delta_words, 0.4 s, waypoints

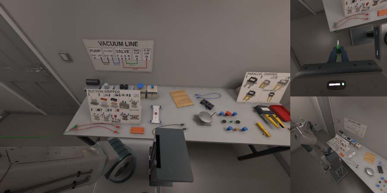R -585 338 165, 4 97 23, 98 0 -19, 14. Base. Head -87 48. Camera 788, 0 75 66, 100 0 0

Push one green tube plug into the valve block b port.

R right 1 up 5 near 7 tipaway 0 close 14 B500500500 E500500
